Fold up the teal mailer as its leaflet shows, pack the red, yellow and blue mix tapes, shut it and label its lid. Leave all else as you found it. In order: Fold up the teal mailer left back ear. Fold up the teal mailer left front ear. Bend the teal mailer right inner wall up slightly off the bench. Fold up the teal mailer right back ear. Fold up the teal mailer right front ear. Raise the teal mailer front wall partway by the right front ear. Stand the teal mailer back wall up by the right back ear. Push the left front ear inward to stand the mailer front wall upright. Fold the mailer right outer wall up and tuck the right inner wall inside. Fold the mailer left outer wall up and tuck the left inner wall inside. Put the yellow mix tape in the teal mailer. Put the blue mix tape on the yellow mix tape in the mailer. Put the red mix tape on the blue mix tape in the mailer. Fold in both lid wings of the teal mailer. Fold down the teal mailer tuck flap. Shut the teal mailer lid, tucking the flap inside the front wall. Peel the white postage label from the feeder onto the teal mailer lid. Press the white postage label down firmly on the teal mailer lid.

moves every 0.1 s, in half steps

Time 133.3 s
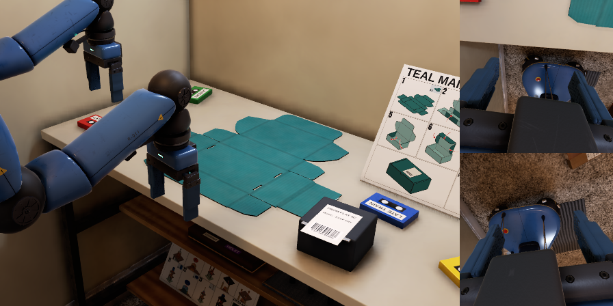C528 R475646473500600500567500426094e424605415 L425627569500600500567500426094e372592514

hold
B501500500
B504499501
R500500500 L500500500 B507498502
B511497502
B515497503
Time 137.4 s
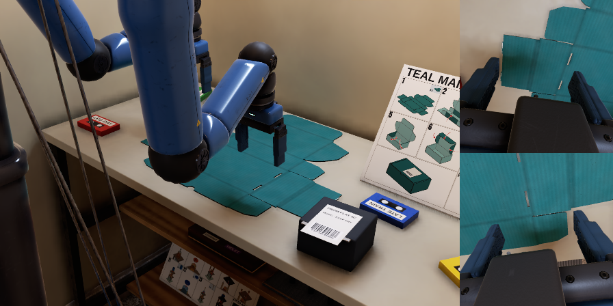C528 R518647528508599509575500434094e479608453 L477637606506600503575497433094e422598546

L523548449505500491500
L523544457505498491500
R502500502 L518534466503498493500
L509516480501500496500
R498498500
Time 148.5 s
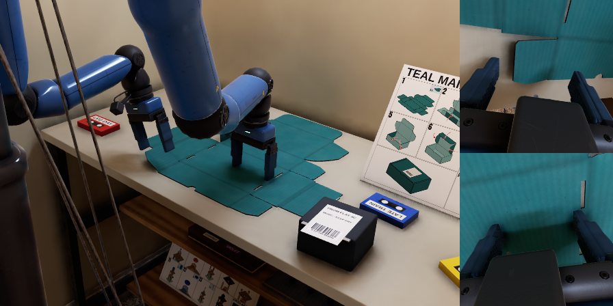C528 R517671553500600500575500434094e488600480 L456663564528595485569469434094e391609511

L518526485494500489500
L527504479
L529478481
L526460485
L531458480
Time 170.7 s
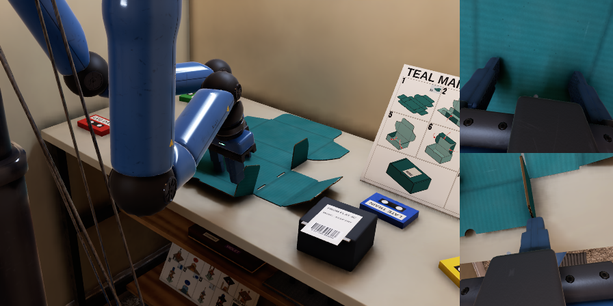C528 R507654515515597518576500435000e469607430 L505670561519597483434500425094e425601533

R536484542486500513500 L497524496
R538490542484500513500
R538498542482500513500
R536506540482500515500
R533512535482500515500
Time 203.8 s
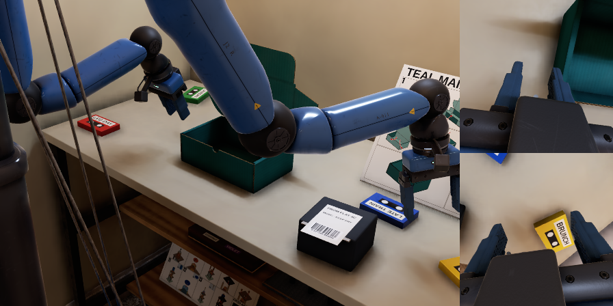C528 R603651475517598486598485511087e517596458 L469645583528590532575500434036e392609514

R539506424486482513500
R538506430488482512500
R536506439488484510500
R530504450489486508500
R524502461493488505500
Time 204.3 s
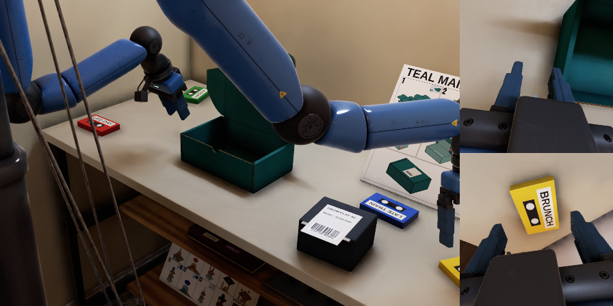C528 R613653457509597477596498528087e530588455 L469645583528590532575500434036e392609514

R513500479496494503500
R503500493
hold
hold
R501518494
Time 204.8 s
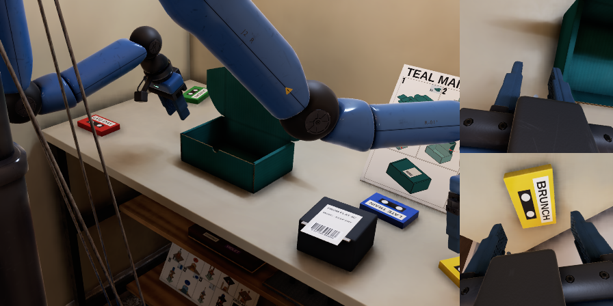C528 R615654454508597476595500531087e532587454 L469645583528590532575500434036e392609514

R501538486
R503548483
R503550485
R501546492
R500540498
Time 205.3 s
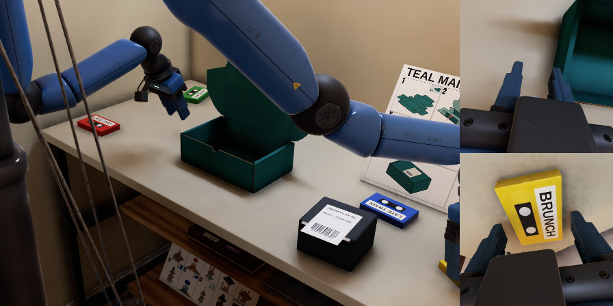C528 R615667450508597476595500530087e536584453 L469645583528590532575500434036e392609514

R500528500
R500514500
R500504500
hold
R500500500500500500460
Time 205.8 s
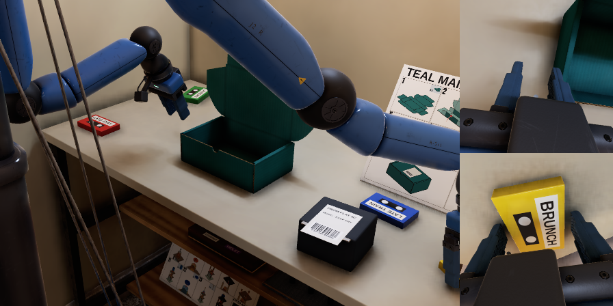C528 R615670450508597475595500531087e538582453 L469645583528590532575500434036e392609514

R500500500500500500460
R500500500500500500460
hold
R500498500500500500460
R498498500500500500490
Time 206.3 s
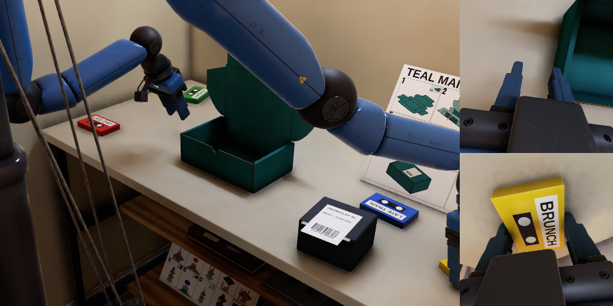C528 R616670450508597476595500531068e538581453 L469645583528590532575500434036e392609514

R498500498500500500490
R500500500500500500490
hold
R500498500
hold
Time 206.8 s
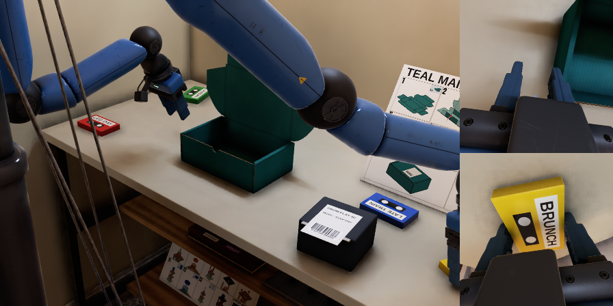C528 R615670450508597475595500531068e538581453 L469645583528590532575500434036e392609514

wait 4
R500498498
hold
hold
hold
R497468509
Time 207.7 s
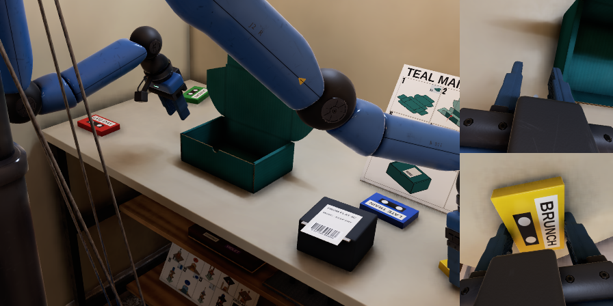C528 R615670450508597476595500531068e538582453 L469645583528590532575500434036e392609514

R489438518500498502500
R469430532503494504500
R449432546507490505500
R431438557509486505500
R419446561509484505500
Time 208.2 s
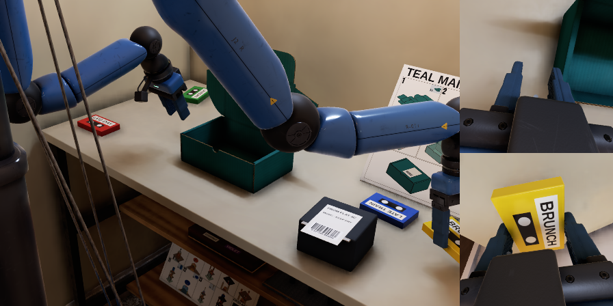C528 R605652460508598480593500537068e523594454 L469645583528590532575500434036e392609514

R414456566511484502500
R413462572512484498500
R414470576513486492500
R415478580516488489500
R415482582516488489500
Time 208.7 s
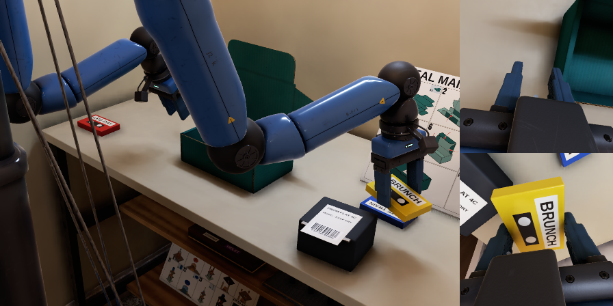C528 R582642480515599493586490549068e501604454 L469645583528590532575500434036e392609514

R415486582514490489500
R415490582511490492500
R415492582509492496500
R415494582506492497500
R413498581504492497500
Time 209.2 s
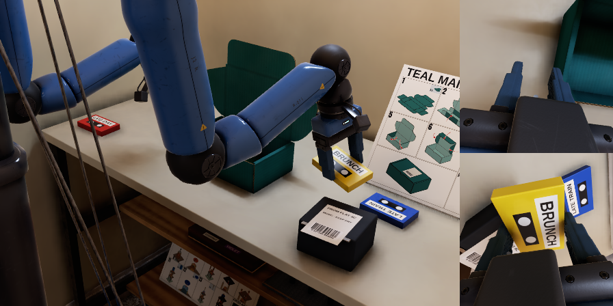C528 R558639502522597504581479555068e486607453 L469645583528590532575500434036e392609514

R415498582500492500500
R415498584498492502500
R418500586496492501500
R418502586494490501500
R420502587494490501500
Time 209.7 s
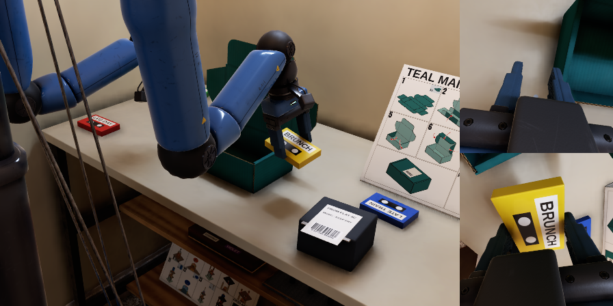C528 R535639525523597502576481562068e483607458 L469645583528590532575500434036e392609514

R420502589494490499500
R423506591492490499500
R422510589488490502500
R429514582485490505500
R435516570481490505500
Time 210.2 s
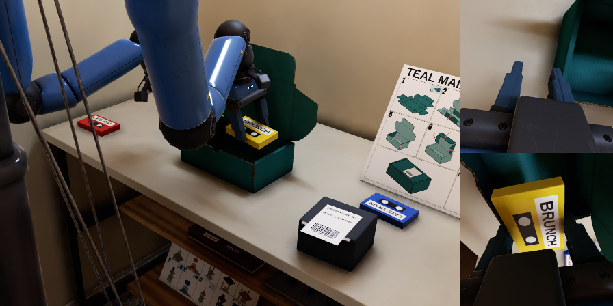C528 R514642549522597494570488571068e482602477 L469645583528590532575500434036e392609514

R445516555481492505500
R458512540483494505500
R476506523491496504500
hold
hold
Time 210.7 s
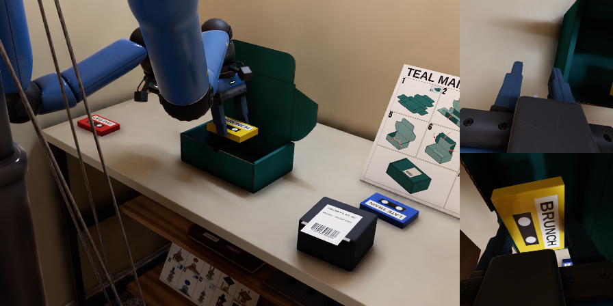C528 R504645558520597483566500575068e481595490 L469645583528590532575500434036e392609514

hold
hold
R500500500
hold
R500502500
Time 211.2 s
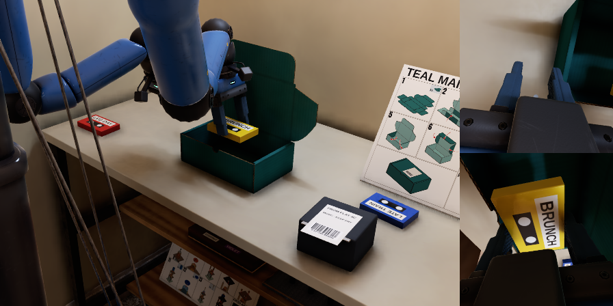C528 R505645558520597483566500575068e481596490 L469645583528590532575500434036e392609514

hold
hold
hold
R510520510
R518544521
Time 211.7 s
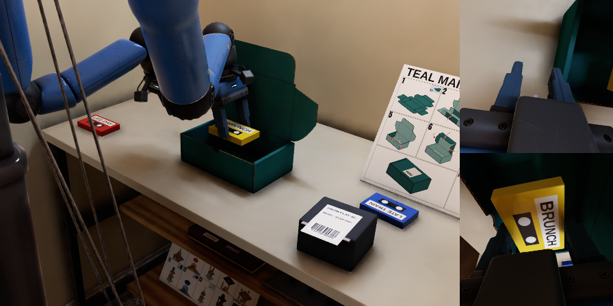C528 R506649560520597483567500575068e481595490 L469645583528590532575500434036e392609514

R515564516
R505574505
R500570500
R498558500
R498538500
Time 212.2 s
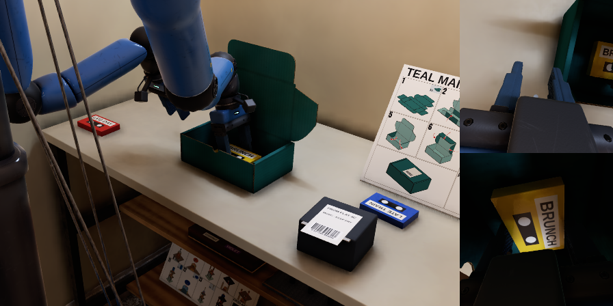C528 R507667561520596483567500575068e483592494 L469645583528590532575500434036e392609514

R498520500
R500510500
R500508500500500502510
hold
R500498500500500500500
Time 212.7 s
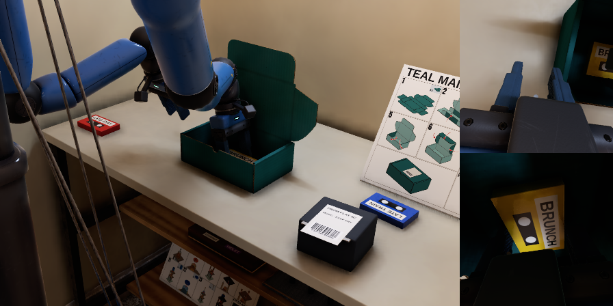C528 R507669561519597483567500575069e483592495 L469645583528590532575500434036e392609514

hold
hold
hold
R500500500
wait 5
R500498498
hold
hold
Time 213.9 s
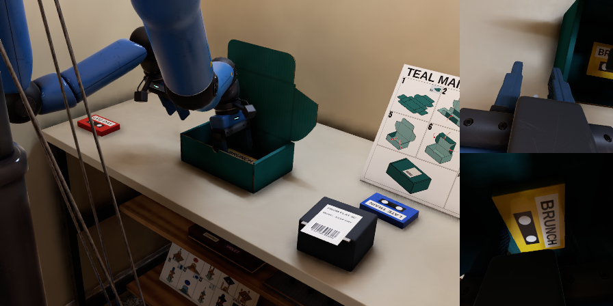C528 R507669561519597483567500575078e483592495 L469645583528590532575500434036e392609514

hold
R500468502
R501432504
R498412498
R498406486500500500500
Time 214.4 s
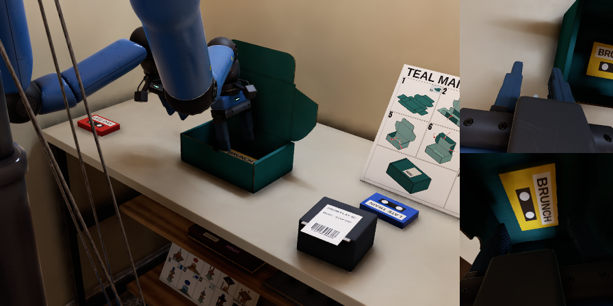C528 R507654561519597483566500575078e483593493 L469645583528590532575500434036e392609514

R516422467507500503500
R543448444511502506500
R564476426515502505500
R577494419515502505500
R583498418510504508500
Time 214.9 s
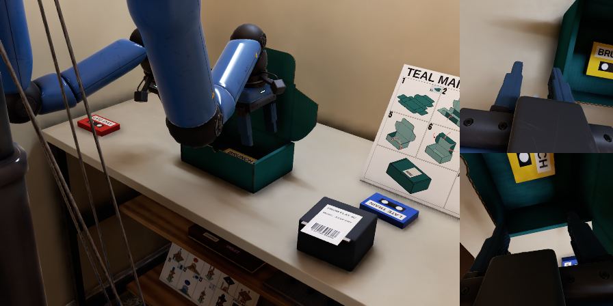C528 R522644544514599495568494573078e485602475 L469645583528590532575500434036e392609514

R583496420506506509509
R586500424501504508500
R586506426497504509500
R591510431498504511500
R597512438498504511500
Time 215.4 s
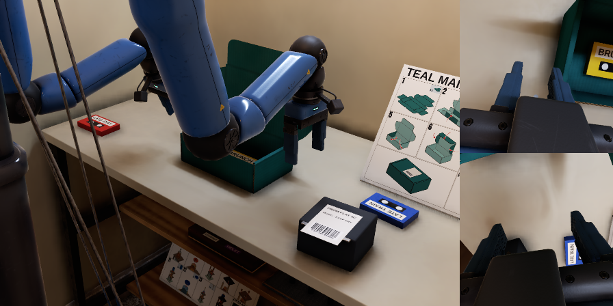C528 R547645524503600496571501571087e493603467 L469645583528590532575500434036e392609514

R600510446496502511500
R601510454497500509500
R605514461501500504500
R606518467504500499500
R599520474506500497500
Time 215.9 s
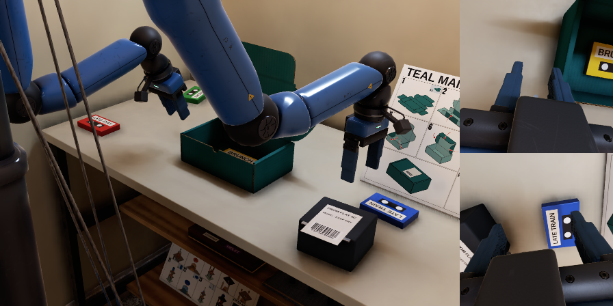C528 R576650512497600497571504570087e510597469 L469645583528590532575500434036e392609514

R590520478505500495500
R574516483503500495500
R557510490504500497500
R530504497
R508500501502500498500
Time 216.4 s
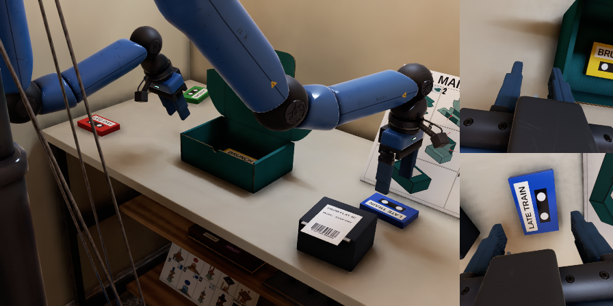C528 R591653509499600500571501570087e522590470 L469645583528590532575500434036e392609514

hold
hold
hold
R500522500
R500544498
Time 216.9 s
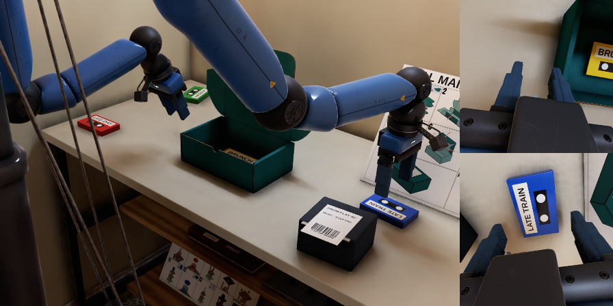C528 R591656509500600500571500570087e522590470 L469645583528590532575500434036e392609514

R500552498
R502552500500500498500
R500550500
R498542500
R500528500
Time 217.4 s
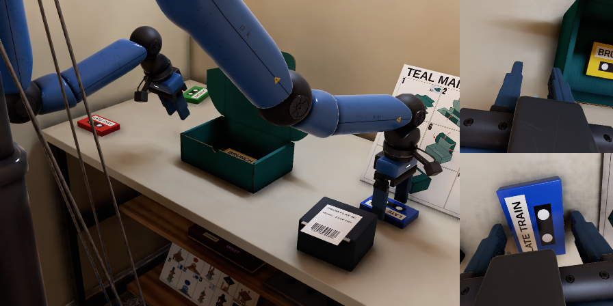C528 R591670509500600500571500570087e524589471 L469645583528590532575500434036e392609514

R500514500
R500506500
hold
hold
R500498500500500500460
R500498498500500500460
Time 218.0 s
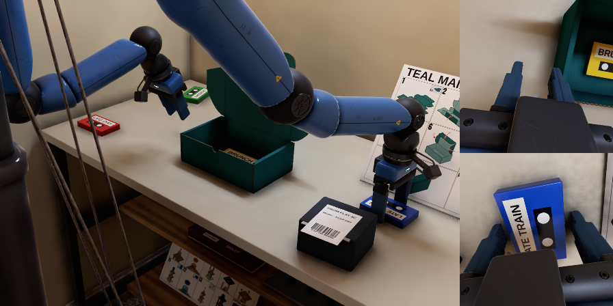C528 R591671509500600500571500570087e524588471 L469645583528590532575500434036e392609514

R500498498500500500460
R500500500
R500500500500500500460
R500500500500500500490
R500500500500500500490
R500500500500500500490
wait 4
R491470506
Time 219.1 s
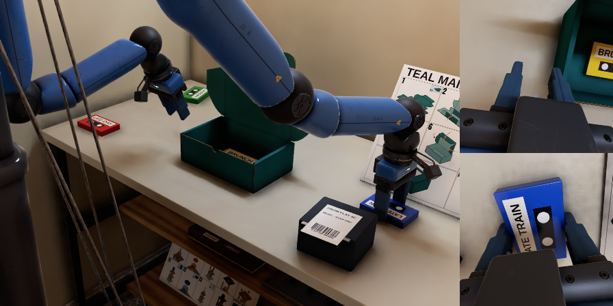C528 R591671508500600500571500570068e524588471 L469645583528590532575500434036e392609514

R476444514498500502500
R450448527497502505500
R422462540495502505500
R407474549493502505500
R404476554493504507500
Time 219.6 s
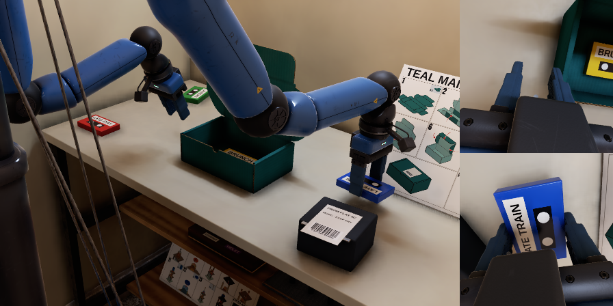C528 R575659517498600496572504569068e513595472 L469645583528590532575500434036e392609514

R402470554495504507500
R405462547497504505500
R404454529504504499500
R399450514509502494500
R398456520511494492500
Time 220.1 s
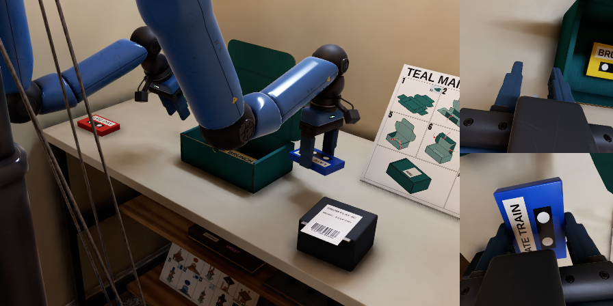C528 R548648527497600497574504567068e497601469 L469645583528591532575500434036e392609514

R401466538509488492500
R407480557507486495500
R411492571504488497500
R411500573498494502500
R411504569495498505500
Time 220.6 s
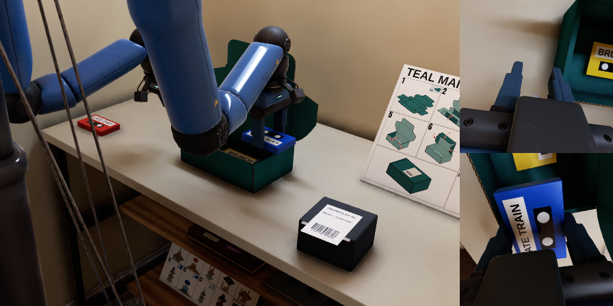C528 R522643542502600502567498574068e488603471 L469645583528590532575500434036e392609514

R418508565494500503500
R432508561
R447508554502498502500
R461508543
R478504524502498500500
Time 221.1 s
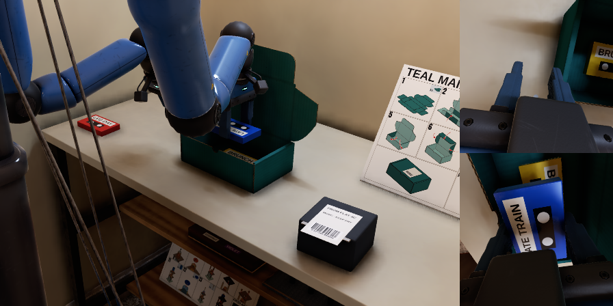C528 R505646558500600499567500575068e484599482 L469645583528590532575500434036e392609514

hold
hold
hold
hold
hold
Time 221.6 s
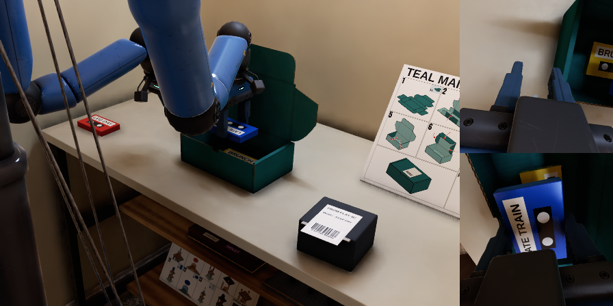C528 R504646559501600500566500575068e484599482 L469645583528590532575500434036e392609514

R510518510
R520536519
R515550514500500502500
R505558505
R500556502
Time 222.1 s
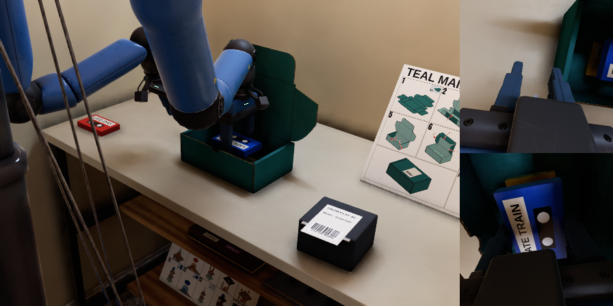C528 R507659562499600500566501575068e486598485 L469645583528591532575500434036e392609514

R500546500
R500532498
R500520498
R500512500
R500506500500500500510
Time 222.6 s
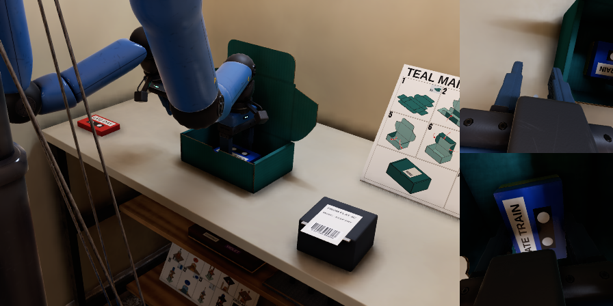C528 R507666562500600500566500575068e486597485 L469645583528590532575500434036e392609514

R500502500
hold
hold
hold
hold
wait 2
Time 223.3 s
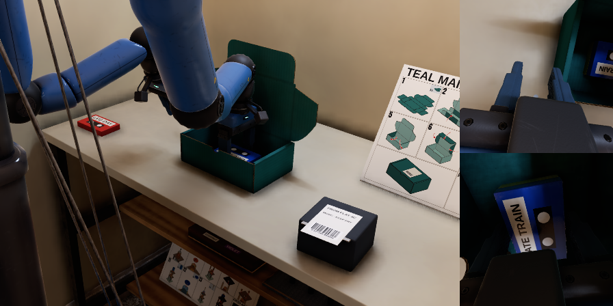C528 R507666562500600500566500575078e486597485 L469645583528590532575500434036e392609514

R500468500
R498438498
R495420495
R489416484
R484432454508500497500
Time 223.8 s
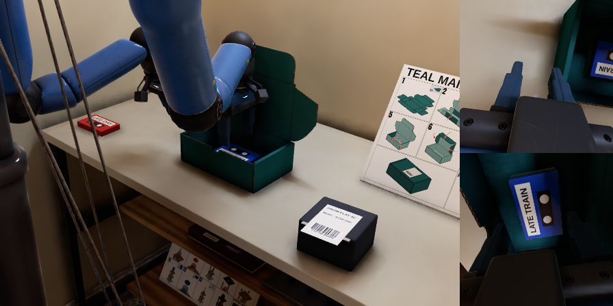C528 R506650560500600500566500575078e485599483 L469645583528590532575500434036e392609514

R481458426513500496500
R483480416515500495500
R486494421515500495500
R488500435512500498500
R491502451510500498500
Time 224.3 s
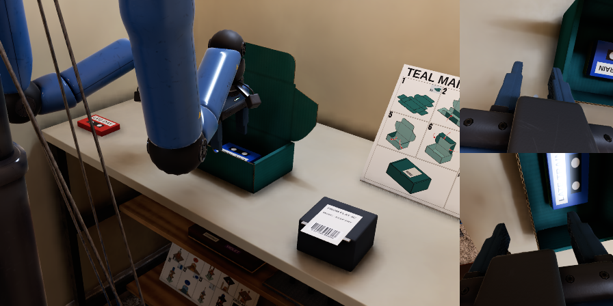C528 R501644540504599514566487574078e478607458 L469645582528590532575500434036e392609514

R495502472
hold
hold
hold
hold
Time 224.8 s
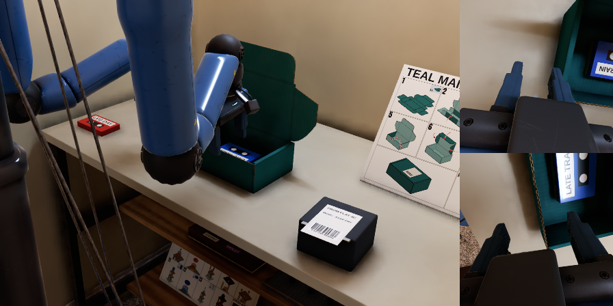C528 R501644537504599516566485574078e477608453 L469645583528590532575500434036e392609514

B497502497
B488508489
B478515479
B471519472
B470520472
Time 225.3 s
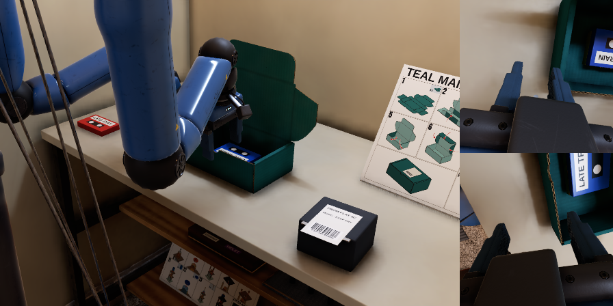C528 R496644530505599516570485570078e467608448 L467646578530591530571500430036e386609513

B475516477
B486509487
hold
hold
hold
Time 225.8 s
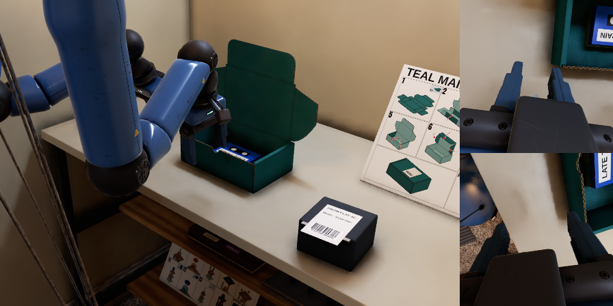C528 R490644524506599516573485567078e458608444 L463645573532590529568500426036e380609512

hold
hold
hold
hold
hold
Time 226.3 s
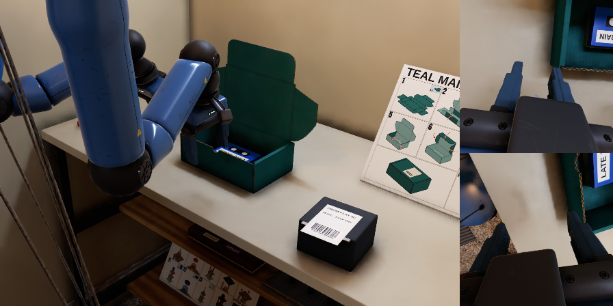C528 R489644524506599516573485567078e458608444 L462645573532590529568500426036e380609512

hold
hold
L478502516501514504540
L455504532500530510540
L441508543499540514540
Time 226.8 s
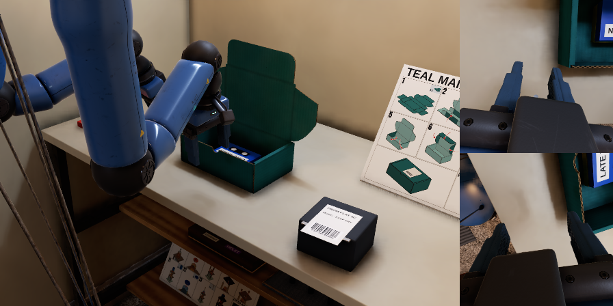C528 R490644524506599516573485567078e458608444 L459646576531592525559502419038e380609512

L436510552499546516540
L435510556501550518534
L433510557501552518500
L429510555499552518500
L427510556499552518500
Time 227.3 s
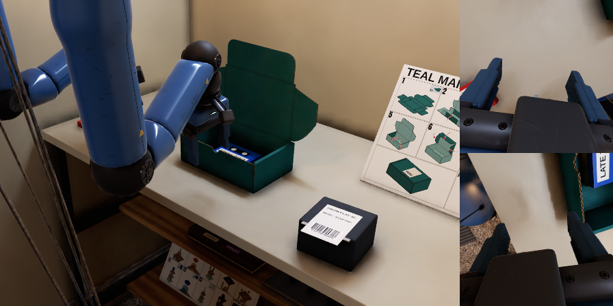C528 R490644524506599516573485567078e458608444 L440649591525596511514507401087e384608518

L429510557501552518500
L429510557502552520500
L429510557502552520500
L431510557501552518500
L434508552501548518500
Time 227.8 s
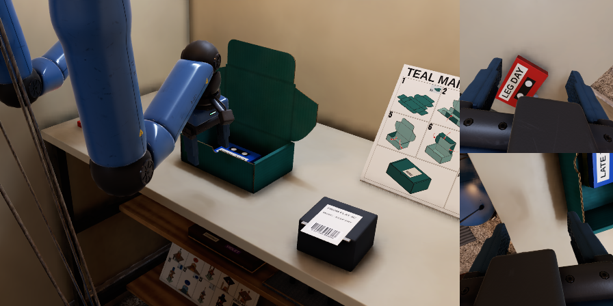C528 R490644524506599516573485567078e458608444 L420652607511599502464506407087e388606532

L441506547501544516500
L452506537500536514500
L463504529500528512500
L478502516501516506500
hold
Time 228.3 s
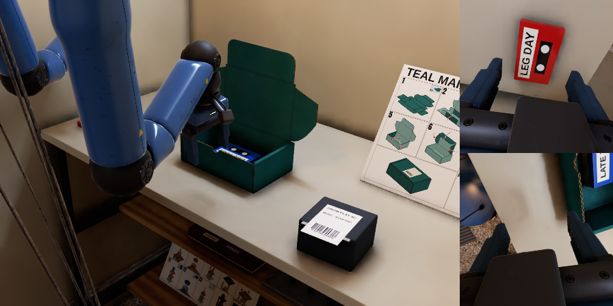C528 R490644524506599516573485567078e458608444 L408654617500600500437500422087e388604540

hold
hold
hold
L498520502
L496540503
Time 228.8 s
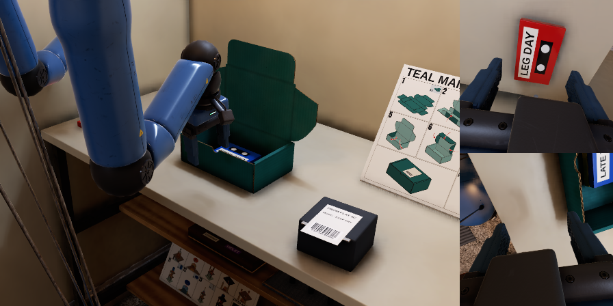C528 R490644524506599516573485567078e458608444 L408655617500600500437500422087e388604540

L496550503
L498552502
L498548500
L498540500
L500528500
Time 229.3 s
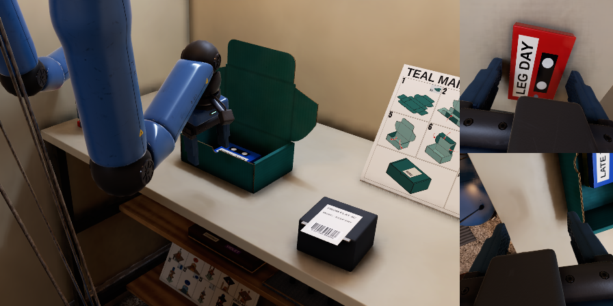C528 R490644524506599516573485567078e458608444 L407669617500600500437500422087e388604540

L500514500
L500504500
hold
L500500500500500500460
L500500500500500500460
L500498500500500500460
